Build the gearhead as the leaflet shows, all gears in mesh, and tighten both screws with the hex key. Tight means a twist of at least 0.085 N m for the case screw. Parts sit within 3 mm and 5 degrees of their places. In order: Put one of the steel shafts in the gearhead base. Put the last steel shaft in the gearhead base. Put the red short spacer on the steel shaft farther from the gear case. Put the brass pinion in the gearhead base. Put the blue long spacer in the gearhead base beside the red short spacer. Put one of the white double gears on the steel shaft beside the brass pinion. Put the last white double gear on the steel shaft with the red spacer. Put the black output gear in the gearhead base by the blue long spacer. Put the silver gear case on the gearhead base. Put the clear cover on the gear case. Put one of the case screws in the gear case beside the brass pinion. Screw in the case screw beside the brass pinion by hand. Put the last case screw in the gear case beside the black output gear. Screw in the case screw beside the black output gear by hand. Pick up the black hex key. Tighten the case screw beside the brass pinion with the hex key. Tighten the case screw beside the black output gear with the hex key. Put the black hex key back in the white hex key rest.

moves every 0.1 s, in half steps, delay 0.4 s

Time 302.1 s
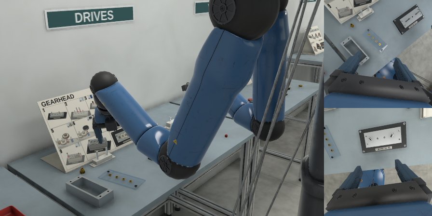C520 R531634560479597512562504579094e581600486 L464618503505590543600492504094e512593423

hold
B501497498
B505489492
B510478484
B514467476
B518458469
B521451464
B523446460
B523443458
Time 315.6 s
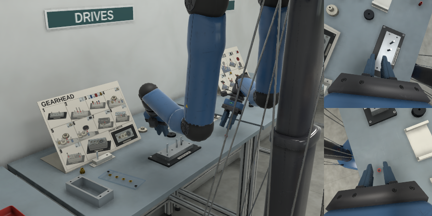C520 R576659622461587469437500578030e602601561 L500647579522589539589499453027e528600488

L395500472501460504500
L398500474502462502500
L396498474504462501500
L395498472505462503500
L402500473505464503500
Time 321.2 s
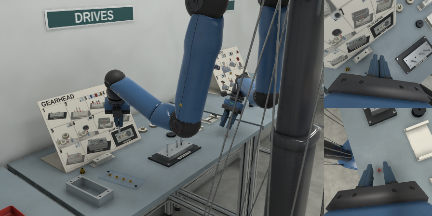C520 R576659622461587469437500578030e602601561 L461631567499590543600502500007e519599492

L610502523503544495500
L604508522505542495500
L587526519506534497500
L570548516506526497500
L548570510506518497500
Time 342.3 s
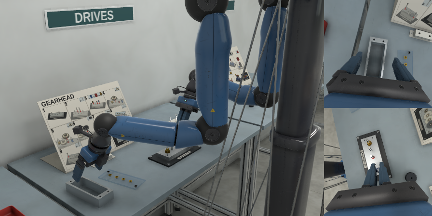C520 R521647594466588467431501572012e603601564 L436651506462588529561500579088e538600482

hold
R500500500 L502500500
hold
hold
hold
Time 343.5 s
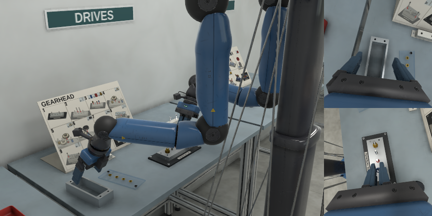C520 R520651588467586462424500566012e604601563 L436653505461587529560500580088e538600482

R500512500
R500510500
R500510500
R500510500
R500510500
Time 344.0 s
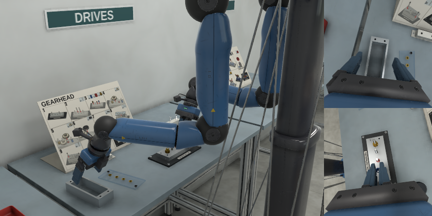C520 R521654587467586461424500565012e604601563 L436653505461587529560500580088e538600482

R500510500
R500510500
R500510500
R500510500
R500510500
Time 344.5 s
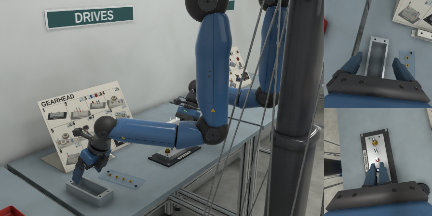C520 R521656587467586462424500565012e604601563 L436653505461587529560500580088e538600482

R500512500
R500512502
R500510502
R500508500
hold
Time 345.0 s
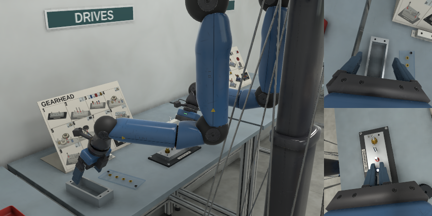C520 R521660587467586462424500565012e604601563 L436653505461587529560500580088e538600482

hold
R500502500500500498514
R500502500502500498511
hold
R500502500500500500500
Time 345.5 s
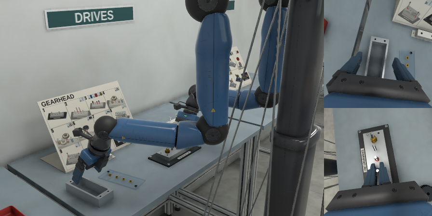C520 R521662587467586462424500565012e604601563 L436653505461587529560500580088e538600482

hold
hold
R500494500
R500486500
R500476500
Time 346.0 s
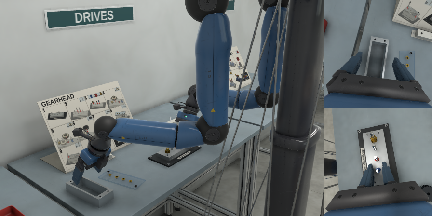C520 R521662587468587462424500565023e603601563 L436653505461587529560500580088e538600482

R502462500
R499452504502502502500
R494450509506506501500
R485460519516514499500
R473474533529526501500
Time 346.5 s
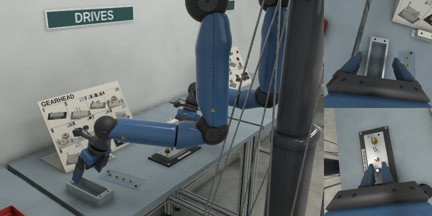C520 R521658588468587462424500565023e604601563 L436653505461587529560500580088e538600482

R464486547538534505540
R460494558542538509540
R455496565539542511540
R447496568528542511540
R442498573514542510540
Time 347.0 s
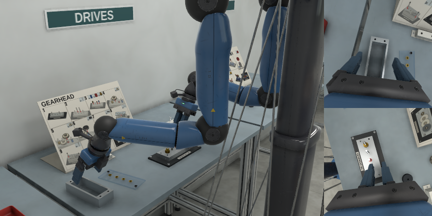C520 R516648594463591482435488575023e605600562 L436653505461587529560500580088e538600482

R436500576502542510527
R431500579492540510500
R431500581485540509500
R433504579481538509500
R432512577475534510500
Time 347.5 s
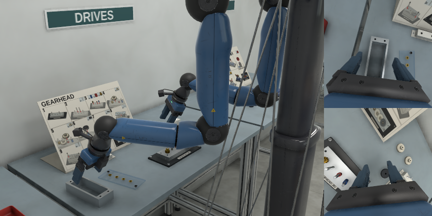C520 R502647612456587521469464588059e601601564 L436653505461587529560500580088e538600482

R435522570470528514500
R440530562468520514500
R454534549472514511500
R469534534479508508500
R483528517489504504500
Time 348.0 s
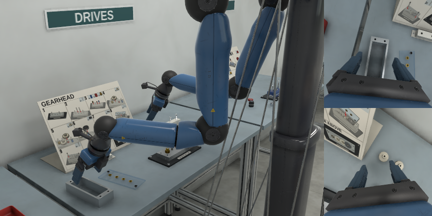C520 R483649634456587521505480598064e579596578 L436653505461587529560500580088e538600482

R495520505
R502510500
hold
R500500500
hold
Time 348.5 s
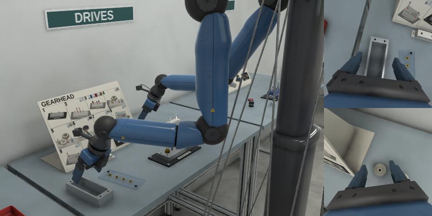C520 R473658644451587508516500599064e564587592 L436653505461587529560500580088e538600482

hold
hold
hold
R502504500
R502512500
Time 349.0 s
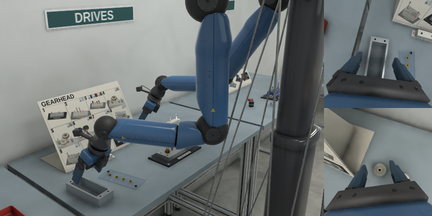C520 R473659644451587508516500599064e564587593 L436653505461587529560500580088e538600482

R502524502
R502534502
R502536500
R502532500498500500500
R500520500
R500510500
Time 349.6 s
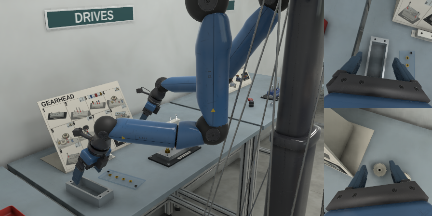C520 R474662644451587508516499599064e563587593 L436653505461587529560500580088e538600482

hold
hold
R500498500500500500473
R500500500
hold
